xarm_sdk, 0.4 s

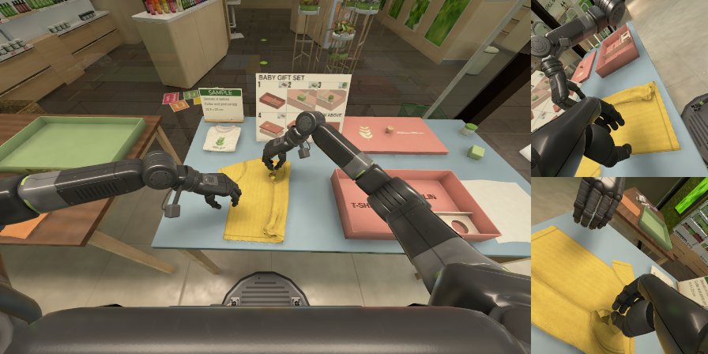R 515 -35 92, 1 -3 -100, 9 100 -3, 1, tips 16 40 123, 21 55 124, 4 57 125, -13 59 121, -28 61 109. L 345 126 111, 0 -5 -100, -27 96 -5, 32, tips 15 -23 125, 21 -71 125, 4 -71 125, -13 -71 122, -27 -72 109. Base. Head 0 52. Camera 75 0 615, 60 0 -80, 0 -100 0
right.set_servo_cartesian([514.7, -34.5, 91.9, -178.4, 0.4, 174.7])
right.set_gripper_position(11)
right.move_thumb(15.7, 39.6, 122.6)
right.move_index(20.9, 55.0, 124.3)
right.move_middle(4.0, 56.7, 124.7)
right.move_ring(-12.9, 58.6, 121.4)
right.move_little(-27.7, 60.5, 109.3)
left.set_servo_cartesian([344.5, 125.5, 111.2, -177.0, -0.9, -164.6])
left.set_gripper_position(286)
left.move_thumb(15.0, -23.3, 124.7)
left.move_index(21.3, -70.5, 125.5)
left.move_middle(4.2, -70.6, 125.1)
left.move_ring(-12.6, -71.2, 121.7)
left.move_little(-27.4, -72.4, 109.4)
base.move(0.0, 0.0, 0.0)
head.move(-0.1, 52.1)

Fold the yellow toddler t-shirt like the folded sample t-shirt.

right.set_servo_cartesian([516.8, -59.3, 72.9, -180.0, 0.3, 177.7])
right.set_gripper_position(59)
right.move_thumb(14.8, 36.0, 124.6)
right.move_index(20.9, 57.8, 125.3)
right.move_middle(4.0, 57.5, 125.7)
right.move_ring(-12.9, 58.5, 121.5)
right.move_little(-27.6, 60.5, 109.3)
left.set_servo_cartesian([404.8, 156.6, 109.4, -179.9, -0.3, -159.7])
left.set_gripper_position(284)
left.move_thumb(15.2, -23.7, 124.8)
left.move_index(21.2, -70.1, 125.5)
left.move_middle(4.2, -69.9, 125.1)
left.move_ring(-12.5, -70.8, 121.7)
base.move(0.1, 0.2, 0.0)
